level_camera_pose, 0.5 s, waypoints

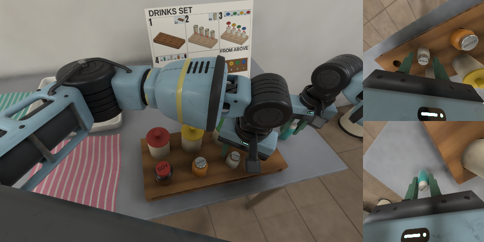R 341 437 309, 0 100 -1, -98 0 20, 26. L 143 411 204, 1 100 1, -89 0 45, 49. Base. Head 12 52. Camera 491, 0 79 62, 100 0 0
R585609327500600499402500520026 L536603301501600501411500545049 B500500500 E500500

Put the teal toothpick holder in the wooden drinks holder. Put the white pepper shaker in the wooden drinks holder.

R585597327500600499402500520022 L531583302
